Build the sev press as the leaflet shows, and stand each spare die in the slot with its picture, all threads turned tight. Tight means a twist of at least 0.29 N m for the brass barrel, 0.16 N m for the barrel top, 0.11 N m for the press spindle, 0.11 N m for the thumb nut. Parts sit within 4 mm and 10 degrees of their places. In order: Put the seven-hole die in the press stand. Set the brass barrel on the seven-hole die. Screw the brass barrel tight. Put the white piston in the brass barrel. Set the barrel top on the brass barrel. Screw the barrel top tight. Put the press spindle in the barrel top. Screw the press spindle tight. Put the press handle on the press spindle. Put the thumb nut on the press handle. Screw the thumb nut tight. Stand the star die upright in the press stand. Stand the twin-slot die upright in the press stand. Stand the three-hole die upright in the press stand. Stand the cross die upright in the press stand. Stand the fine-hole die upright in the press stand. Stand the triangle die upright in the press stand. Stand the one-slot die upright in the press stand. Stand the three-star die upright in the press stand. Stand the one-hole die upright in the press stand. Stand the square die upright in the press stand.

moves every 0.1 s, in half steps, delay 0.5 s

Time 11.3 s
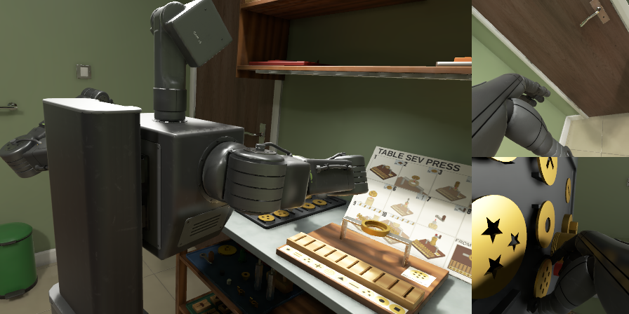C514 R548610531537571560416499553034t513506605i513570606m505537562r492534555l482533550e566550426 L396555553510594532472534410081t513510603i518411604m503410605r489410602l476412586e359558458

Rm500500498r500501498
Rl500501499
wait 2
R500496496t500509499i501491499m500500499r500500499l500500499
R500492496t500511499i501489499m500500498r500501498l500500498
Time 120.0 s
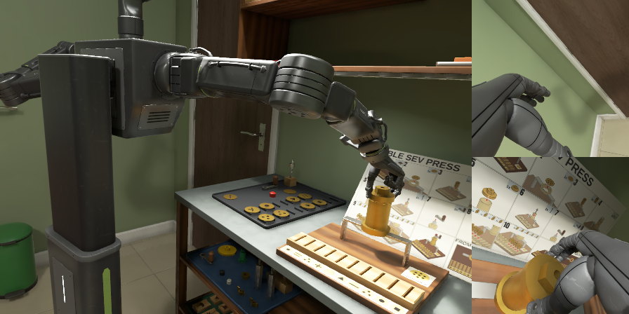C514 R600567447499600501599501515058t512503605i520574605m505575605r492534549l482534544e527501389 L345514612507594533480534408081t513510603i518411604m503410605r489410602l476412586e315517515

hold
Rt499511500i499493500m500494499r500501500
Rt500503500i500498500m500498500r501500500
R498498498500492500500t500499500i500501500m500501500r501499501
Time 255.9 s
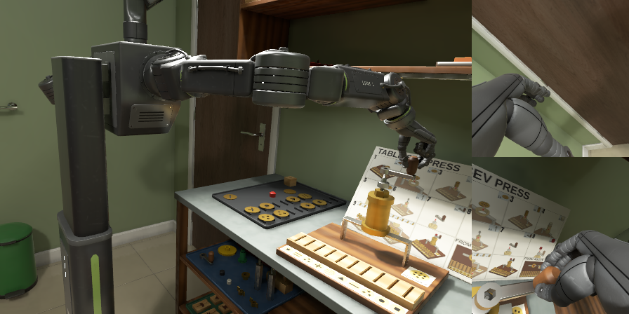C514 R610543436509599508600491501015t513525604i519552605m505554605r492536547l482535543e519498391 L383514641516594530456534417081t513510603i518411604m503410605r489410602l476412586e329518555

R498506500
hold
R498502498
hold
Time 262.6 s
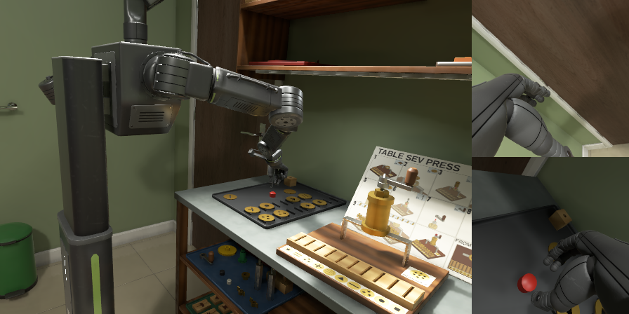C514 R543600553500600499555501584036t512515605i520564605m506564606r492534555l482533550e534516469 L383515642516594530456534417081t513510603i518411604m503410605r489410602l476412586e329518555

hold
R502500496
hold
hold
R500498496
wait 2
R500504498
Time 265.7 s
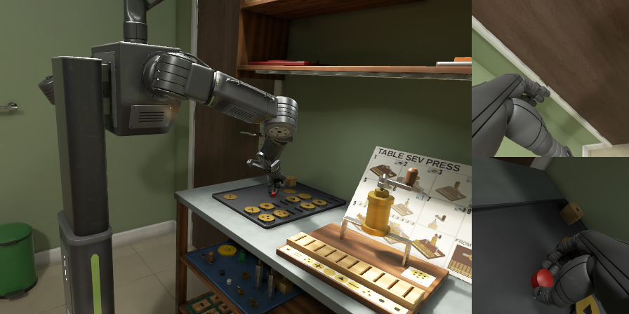C514 R543609554500600500553500585022t513520605i520555605m506555606r492534555l482533550e532523471 L383515641516594530456534417081t513510603i518411604m503410605r489410602l476412586e329518555

Rr500500498l501500498
Rr500500498l500500498
R500494498r500500498l500500498
R500488498r500500498l500500498e503488506
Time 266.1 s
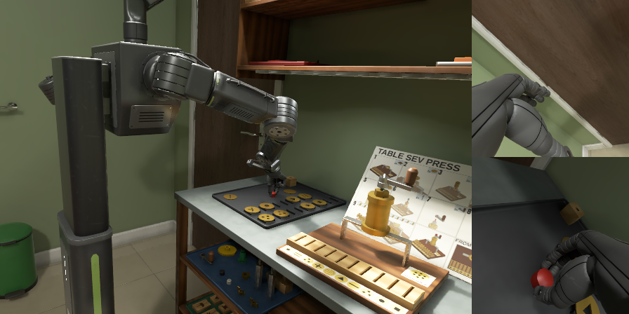C514 R543609554500600500553500585020t513522604i520555605m505554606r492534554l482533549e532523471 L383515641516594530456534417081t513510603i518411604m503410605r489410602l476412586e329518555

R500478498t500510498i500495499r500500498
R498470498m499494497r500500498l500501498
R500468498t501511497m499493497
R500472496r499501498
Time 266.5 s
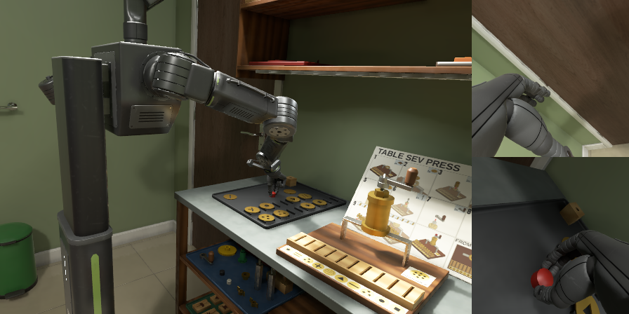C514 R543609554500600500553500585020t513522605i520555605m506554606r492534551l483533546e532523471 L383515641516594530456534417081t513510603i518411604m503410605r489410602l476412586e329518555

Rt501512497l500501499
hold
Rt500512497i499495498r500501499
hold
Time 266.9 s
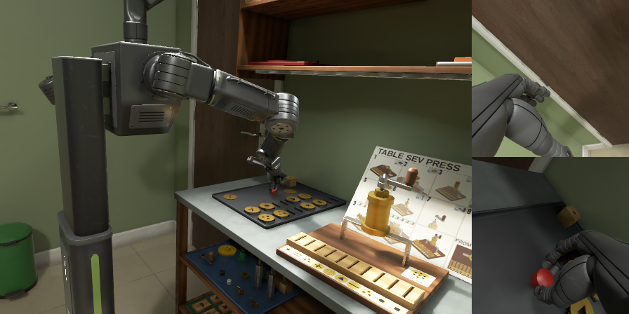C514 R543606554500600500553500585020t513522605i520555605m505554605r492534549l482534544e533521471 L383515641516594530456534417081t513510603i518411604m503410605r489410602l476412586e329518555

hold
R503490488
R510482477500498502500
R522466456500494502500
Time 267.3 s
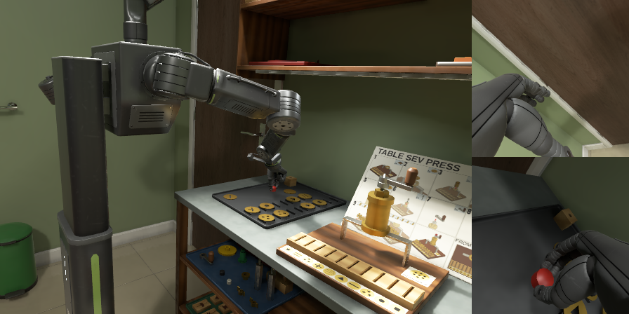C514 R543603554500600500553500585019t513522605i520555605m505554605r491535547l482535543e533519470 L383515641516594530456534417081t513510603i518411604m503410605r489410602l476412586e329518555

R534452436500490502500
R546436413500488502500e530434415
R552424396500486502500t500513497m500493497r500501500e527416405
R557418386502484502500e520414392
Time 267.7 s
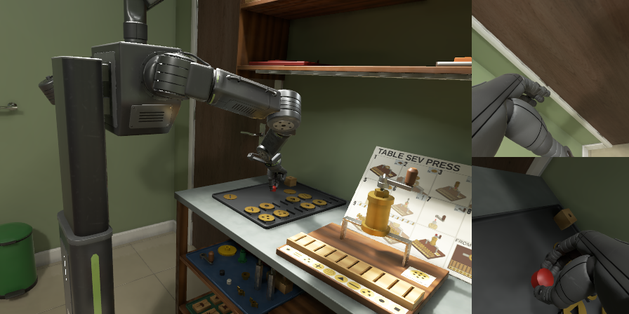C514 R543602553500600500553500585019t513522605i520555605m505554605r492536547l482535543e534518470 L383515641516594530456534417081t513510603i518411604m503410605r489410602l476412586e329518555

R559416382502484502500e510434378 Le500502500
R561416380500484502500e499456369
R563418379500482502500e487470369 Le500504502
R563418379500482502500e480474375 Le500502502
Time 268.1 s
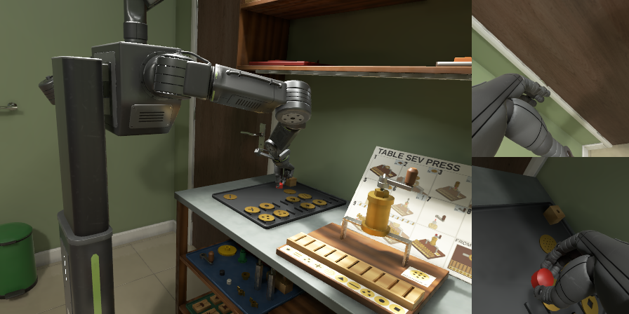C514 R549594543499600500549500587019t513522605i520555605m505554605r492536547l482535543e538512460 L383515641516594530456534417081t513510603i518411604m503410605r489410602l476412586e329518555

R562420377500482502500
R563420379500482504500
R563418379500482504500
R562418377502482504500
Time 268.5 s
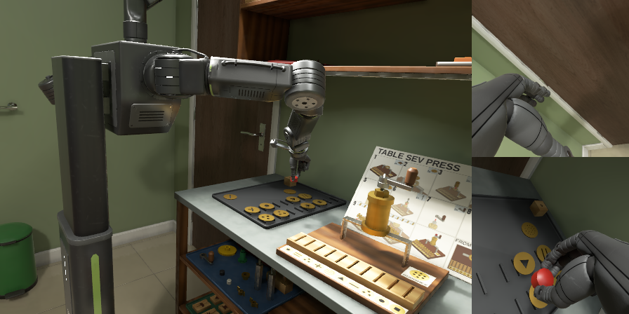C514 R559581524499600501541500591019t513522605i520555605m505553605r492536547l482535543e540500440 L383515641516594530457534417081t513510603i518411604m503410605r489410602l476412586e329518555

R562418377502482502500
R562420377500482502500
R562424377500482502500
R564432375500482502500e486490477
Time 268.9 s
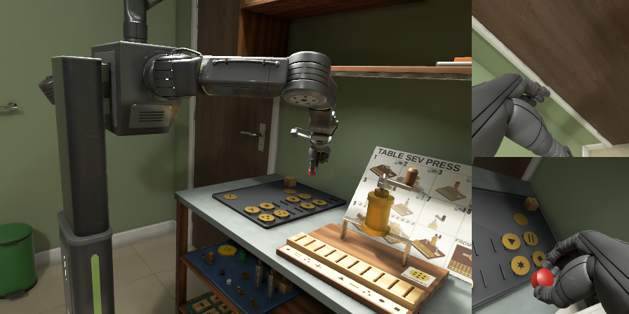C514 R570568504498600501531500595019t513522605i520555605m505553605r492536547l482535543e536497420 L383515641516594530456534417081t513510603i518411604m503410605r489410602l476412586e329518555

R566442371500482502500
R566456371500482502500
R566472371500482502500
R559484386500484502500e515496531
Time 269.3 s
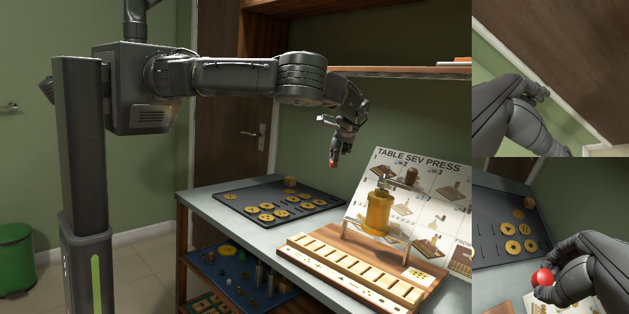C514 R580555484496600501522500598019t513522605i520555605m505553605r492536547l482535543e530497407 L383514641516594530456534417081t513510603i518411604m503410605r489410602l476412586e329518555

R549494403500488500500
R534500432498492500500
R520504458
R508504479
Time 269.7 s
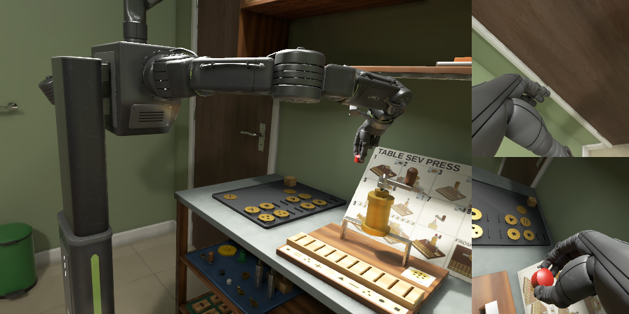C514 R591546463495600501512499599019t512522605i520555605m505553605r492536547l482535543e529496404 L383514641516594530456534417081t513510603i518411604m503410605r489410602l476412586e329518555

R503500490
hold
hold
hold
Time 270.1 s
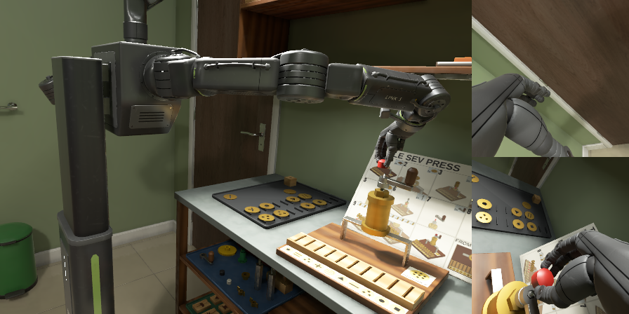C514 R599545448494600501505499600019t512522605i520555605m505553605r492536547l482535543e531496409 L383514641516594530456534417081t513510603i518411604m503410605r489410602l476412586e329518555

hold
hold
R496500500
hold
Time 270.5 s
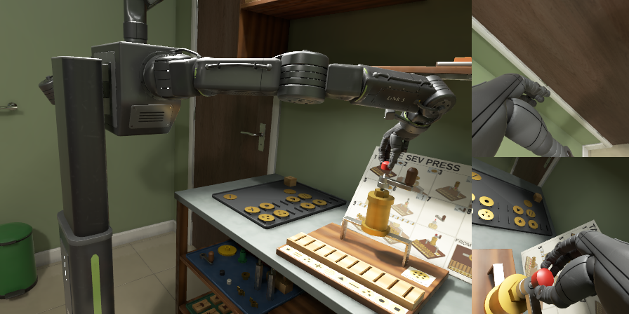C514 R600545446494600501505500600019t512522605i520555605m505553605r492536547l482535543e532497411 L383514641516594530456534417081t513510603i518411604m503410605r489410602l476412586e329518555

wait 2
R498502500
R496504500498498498500
R496508500t501513497i498494499
R496510498496498498500
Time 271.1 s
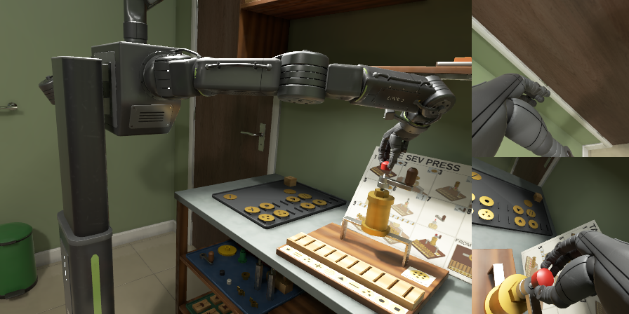C514 R600546447494600500505500600019t512522605i520555605m505553605r492536547l482535543e532497411 L383514641516594530456534417081t513510603i518411604m503410605r489410602l476412586e329518555

R498512498
R498512498
R498512498
R498512498
R498510498
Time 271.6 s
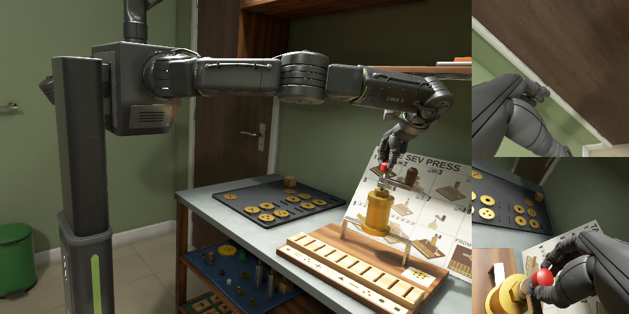C514 R600546447495600500504501600019t513522605i520555605m505553605r492536547l482535543e532497410 L383514641516594530456534417081t513510603i518411604m503410605r489410602l476412586e329518555

R498508498
hold
hold
hold
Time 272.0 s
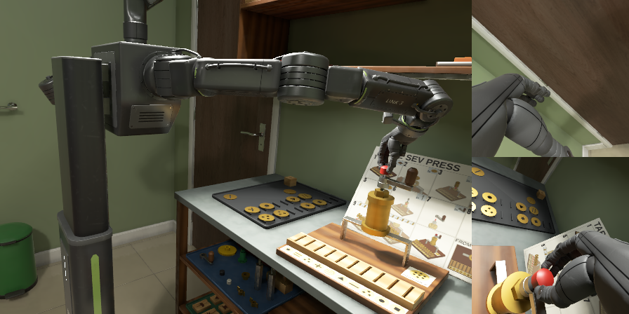C514 R600549447495600498504502600019t513522605i519555605m505553605r492536547l482535543e532498411 L383514641516594530456534417081t513510603i518411604m503410605r489410602l476412586e329518555

hold
R498500498498550500500
R498500496498598500500
R495500494500634500500
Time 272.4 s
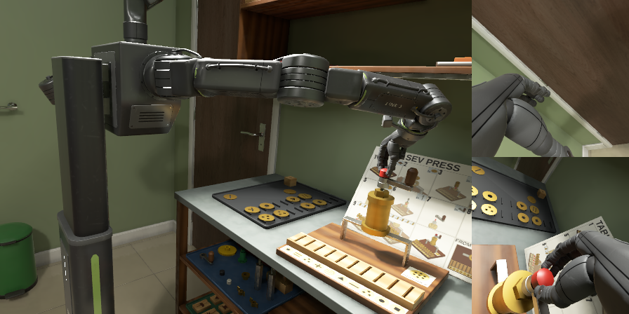C514 R600550447495600498504502600019t513522605i519555605m505553605r492536547l482535543e532498411 L383514641516594530456534417081t513510603i518411604m503410605r489410602l476412586e329518555

R495498494502642498500
R496498498504644498500
R496498500504644496500t501510497
R496498500502646496500
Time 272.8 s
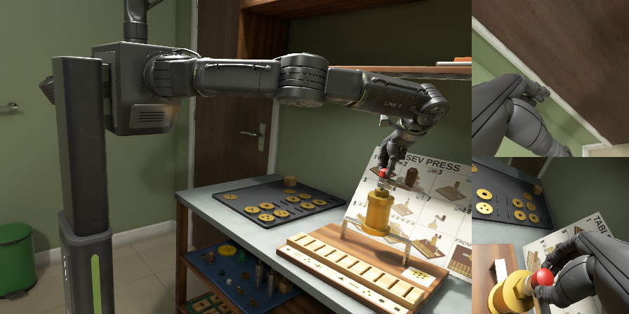C514 R600551447494600497516504599019t513522605i519555605m505553605r492536547l482535543e531498409 L383515641516594530456534417081t513510603i518411604m503410605r489410602l476412586e329518555

R496498500502646496500e516488521
R498496498501614494500
R498496498499568494500
hold
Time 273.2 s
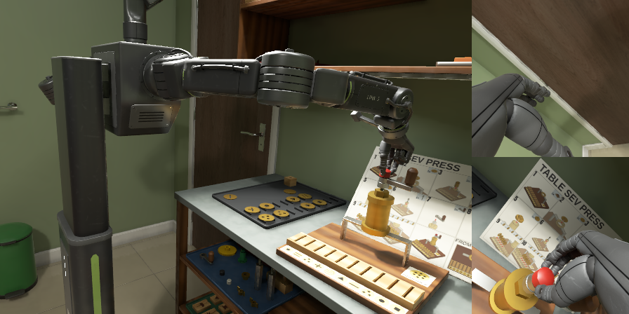C514 R600551446493600501582505556019t512523605i519556606m505555605r492536547l482535543e521498394 L383514641516594530457534417081t513510603i518411604m503410605r489410602l476412586e329518555

hold
hold
hold
Rt501507499i499496499m500495499
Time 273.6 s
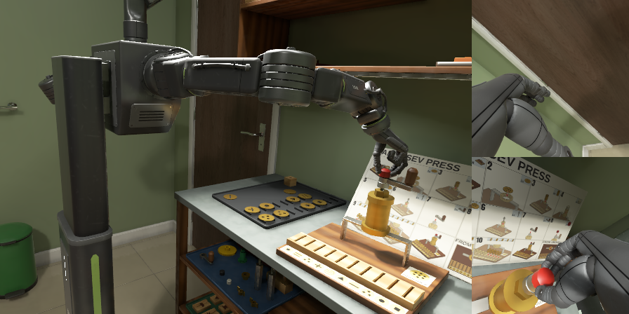C514 R600550446498600506599503485019t512523604i519555606m505554605r492536547l482535543e522498395 L383514641516594530456534417081t513510603i518411604m503410605r489410602l476412586e329517555

R498498500500494500500t500501500i500499500m500499500
R498498500500460500500t500499500i500501500m500501500
R496498500498420500500t500499500i500502500m500502500
R496500500498390498500t500498500i500502500m500502500
R498498500498378496500t500497500i500502500m500502500
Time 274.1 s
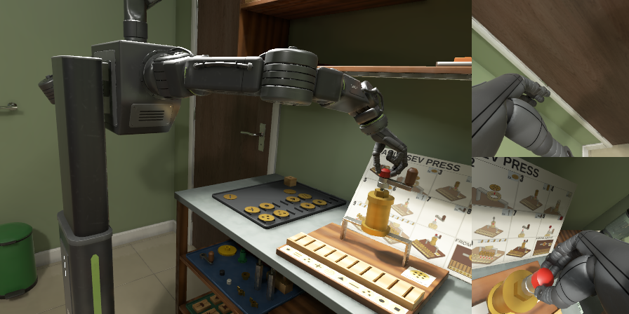C514 R600550446499600505598502479019t512522604i519555606m505554605r492536547l482535543e523497396 L383514641516594530456534417081t513510603i518411604m503410605r489410602l476412586e329517555

R498498500500374496500t500496499i500505499m500506499r500499502l500500501
R498498500500372496500t501497500r500498503l500499503
R500496502501372494500i500502500m501504499r500498506l501498503
R500496502501372494500m500501500r500500504l500499504e544490556 Le500500502
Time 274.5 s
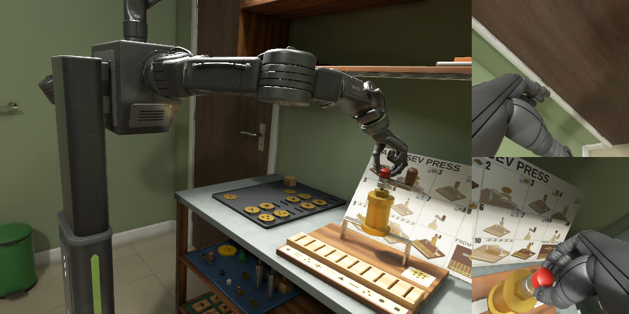C514 R599550446498600504600503497023t512521605i519557606m505556606r492536547l482535543e521498394 L383514641516594530456534417081t513510603i518411604m503410605r489410602l476412586e329517555

R500496502503372494500i501499500r500500502
R498494502503378494500r500500502l500500503
R496494504506410495500
Rr500500502
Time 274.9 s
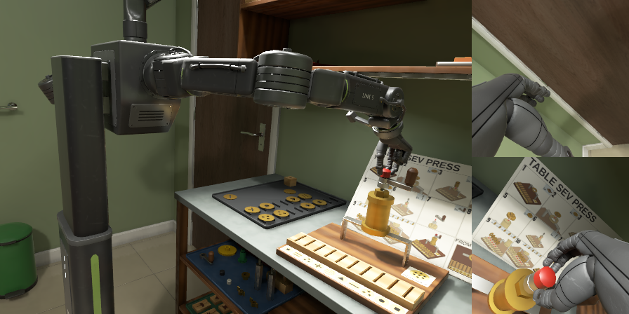C514 R599551446496600500578503563031t512517604i519562605m505561605r492535549l482534544e520498393 L383514641516594530456534417081t513510603i518411604m503410605r489410602l476412586e329517555

R496498500
hold
Rr500499501l500500501
hold
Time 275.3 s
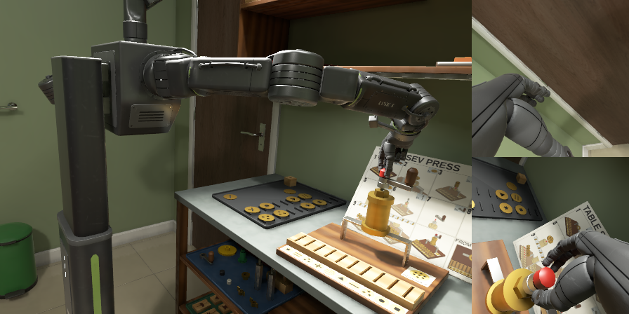C514 R599551446499600499517501599033t513517605i520561605m505562605r492534553l482533548e528497404 L383514641516594530456534417081t513510603i518411604m503410605r489410602l476412586e329518555

Rt500506500i500495500m500496500
hold
Rt500505500m500496500
Rt500500499i500495500m500496500
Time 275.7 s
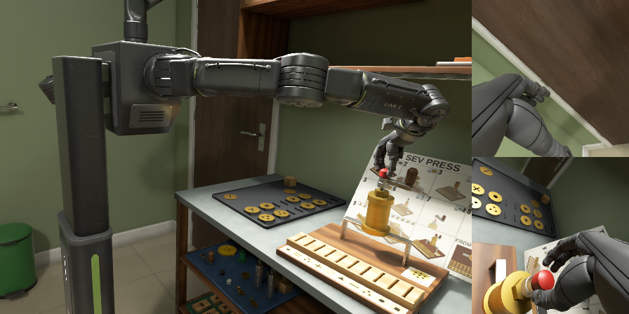C514 R599550447500600501495499600032t513517605i520561605m505562605r492534555l482533549e531498409 L383514641516594530456534417081t513510603i518411604m503410605r489410602l476412586e329518555

Rm500496500
Ri500495500m500496500
Rt500499500i499500500m500498500
Rt500505499i499498499l501500499
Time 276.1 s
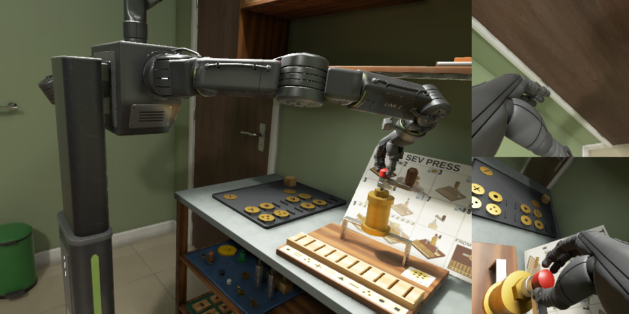C514 R599550447500600501496499600026t513520605i520558605m505559605r492533556l482533550e532498409 L383514641516594530456534417081t513510603i518411604m503410605r489410602l476412586e329517555

Rt501510499i499497499m500498499r500500498l501500498
Ri500496499m500497499
R500498498500522500500t500509498i500495499m500496498r500500497l501500498
R500500500498560500500t500509498i499494499m500494498l500500498
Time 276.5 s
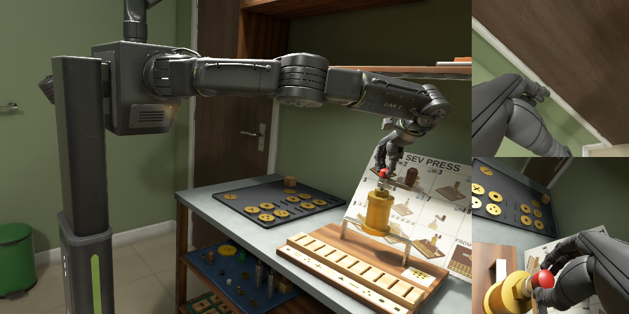C514 R599550447500600501496499600022t513520604i520554605m505555605r492533556l482533550e532498409 L383514641516594530456534417081t513510603i518411604m503410605r489410602l476412586e329517555

R500500498498596500500t500510498r500500498l500500498
R498500498500618500500r500500498l500500498
R498500498502626498500t501511497i499493498r500500498
R500500500502626498500t501512497m500493498r500500498l500500498
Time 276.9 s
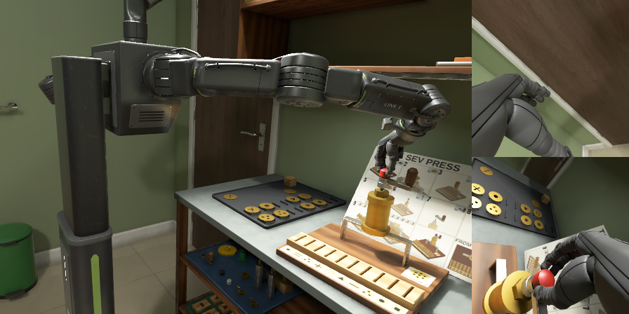C514 R599550447500600501496499600020t513522604i520554605m505555605r492533554l483533549e532498409 L383514641516594530456534417081t513510603i518411604m503410605r489410602l476412586e329518555

R500500500502626496500t502512497i499492497m500493497r500500498
R502498500502626496500r500501498l500501498
R502498498502628496500
R502498498502630496500e527482532 Le500502500
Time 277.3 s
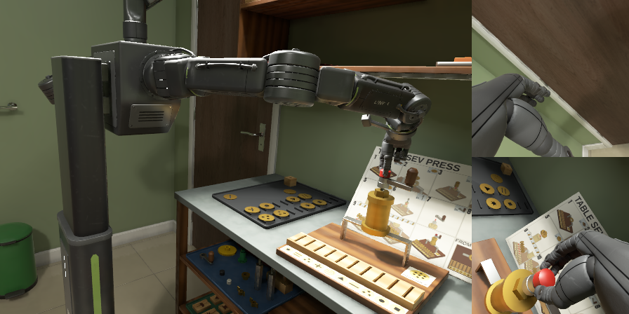C514 R599551447499600498547502588019t512522604i520553606m505555605r492533551l482533546e525498399 L383515641516594530457534417081t513510603i518411604m503410605r489410602l476412586e329517555

R502498498500608496500
R502496496498570496500t503512497i498493498r499501499l500501499
R500498496498532498500
hold
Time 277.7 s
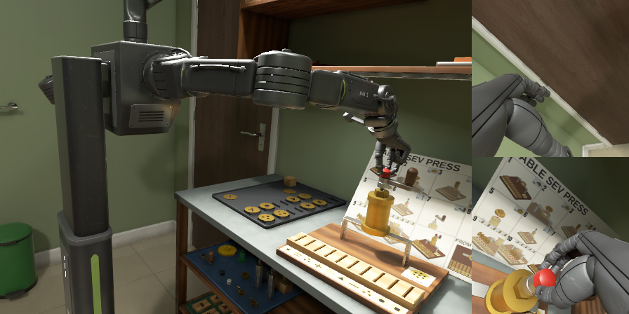C514 R599551447499600499593502535018t512523604i521553605m505555605r492534549l482534544e520499392 L383514641516594530456534417081t513510603i518411604m503410605r489410602l476412586e329517555

hold
Rr500501499
hold
hold
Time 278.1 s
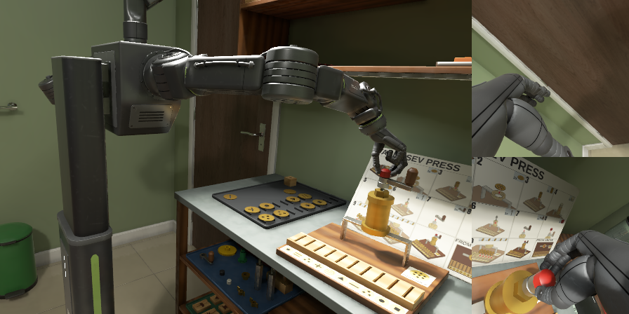C514 R600551447500600500598500481018t512522604i520552605m505555605r492535548l482535543e523496397 L383515641516594530456534417081t513510603i518411604m503410605r489410602l476412586e329518555

Rt501506499i500496499m500497499
R498498498500494500500t501500500i500500501m500499500
R498498498500460500500t500499500i500501500m500501500r500499500
R498500500500420500500t500499500i499502500m500502500
R498500498500390500500t500498500i500502500m500502500
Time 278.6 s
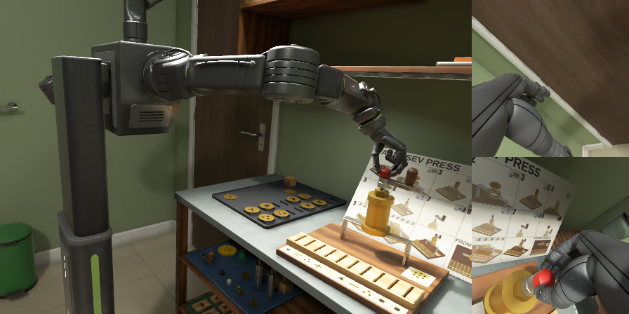C514 R600551447500600500598500479018t513522604i520553605m505554605r491536547l482535543e524496398 L383514641516594530456534417081t513510603i518411604m503410605r489410602l476412586e329518555

R498498496500378500500t500497500i500503500m500503500
R498496496502374498500t500496500i500507500m500505500r500500503l500499503
R498496498504372498500t499498500i500506499r500499503
R500496500504372498500r500499506l500498505
R500496500504372498500i500501500l500500503
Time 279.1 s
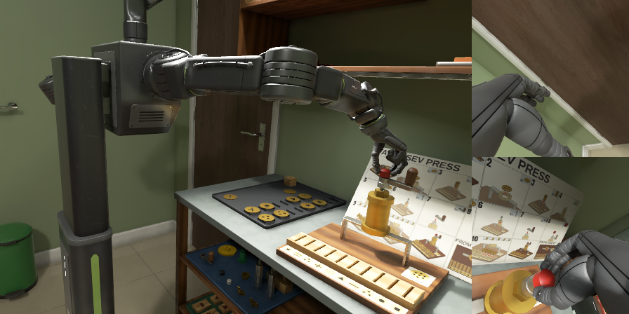C514 R600551447499600500600501497022t513520605i520554606m505556605r492535547l482535543e522497395 L383514641516594530456534417081t513510603i518411604m503410605r489410602l476412586e329518555

R502496502504372498500r500500502l500500502e558490581
R500496502504378500500r500500502l501500501
R498494504504412498500l500500501
R496496504504450498500r500500502l500500501
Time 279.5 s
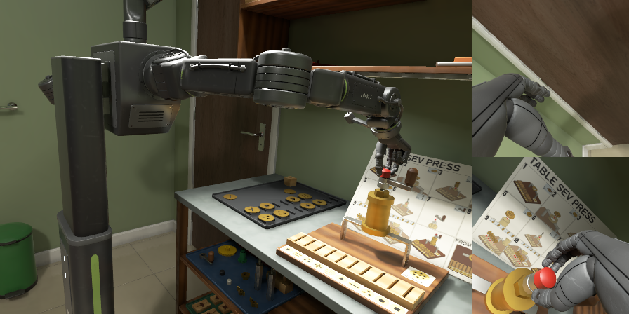C514 R599551446499600498578502563031t513517605i520561606m505561605r492534549l482534545e520498393 L383514641516594530456534417081t513510603i518411604m503410605r489410602l476412586e329518555

Rl500500501
hold
Rl501499501
hold
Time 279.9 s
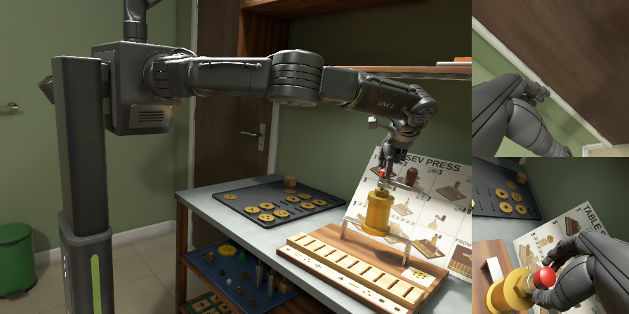C514 R600551446499600499517501599032t512517605i520562606m505562605r492534553l482534548e528497404 L383514641516594530456534417081t513510603i518411604m503410605r489410602l476412586e329518555

Rt500505500i500494500m500495500
hold
Rt500505500i500494500m500495500
Rt500499500i500494500m500495500
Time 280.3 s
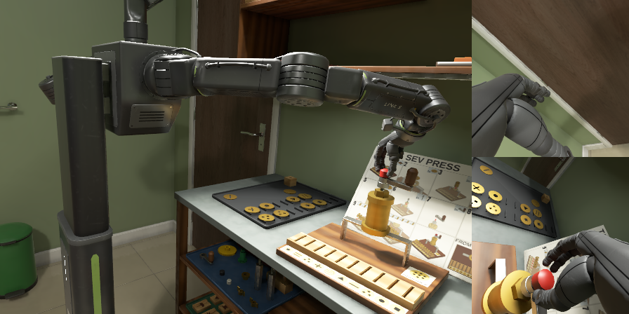C514 R599551447501600501495499600032t512517605i520562606m505562605r492533555l482533549e532498409 L383514641516594530456534417081t513510603i518411604m503410605r489410602l476412586e329518555

Rt500499500i500494500m500495500
Ri500498500m500495500
R498498498t501504499i499497499m500499499
Rt501510498i499495498m500498498r500501499l500500499
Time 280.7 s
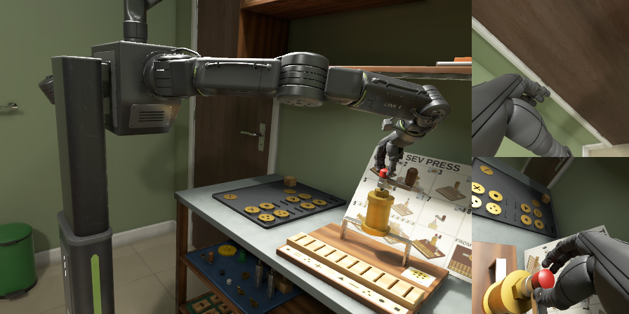C514 R599551447500600500495500600025t512520605i520557606m505558605r492533555l482533550e532498410 L383514641516594530456534417081t513510603i518411604m503410605r489410602l476412586e329518555

Rt501515496i499493497m500496497r500500497l500500498
Rt501515497m500494498l501500498
R498498498498522500500i499492498l501500498
R500498498498562500500t501513497r500500498l501500498
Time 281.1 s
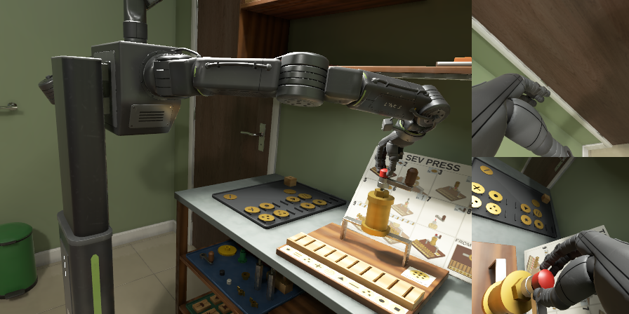C514 R599551447500600501495500600022t512519605i520553606m505554606r492533555l482533550e532498410 L383514641516594530456534417081t513510603i518411604m503410605r489410602l476412586e329518555

R500498498498598500500r500500498l500500498
R498498498500618500500r500500498l500500498
R498498498502626498500
R500498500502628498500t503512497i498491497m499493497r500500498l500501498
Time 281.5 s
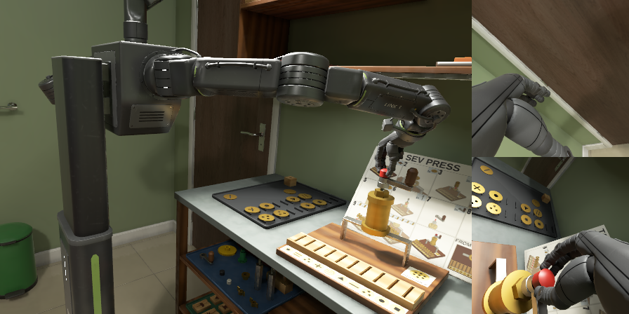C514 R599551447500600500495500600019t512522604i520553605m505554605r492534553l482533548e532498409 L383514641516594530456534417081t513510603i518411604m503410605r489410602l476412586e329518555

R500498500502628496500
R500496500502626496500
R500496498502628496500r500501499l500501499
R500496498502628496500e525482532 Le500502500
